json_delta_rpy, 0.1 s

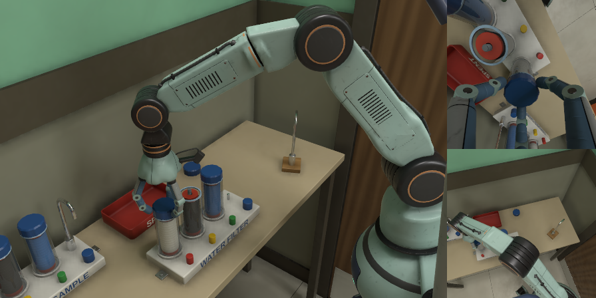R 499 164 994, 0 0 -100, -9 100 0, 55, tips 0 -36 147, 30 17 147, -31 18 147. Base. Camera 125 817 1619, 27 -80 -54, -95 -31 -2

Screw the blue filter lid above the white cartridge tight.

{"arm": {"rotation": {"roll": 0.0, "pitch": 0.0, "yaw": -6.2}, "grip": 0.28, "thumb": {"thumb_x": 0.0, "thumb_y": 4.1, "thumb_z": -0.9}, "index": {"index_x": -3.3, "index_y": -1.7, "index_z": -1.3}, "middle": {"middle_x": 1.9, "middle_y": -1.2, "middle_z": -0.9}}}
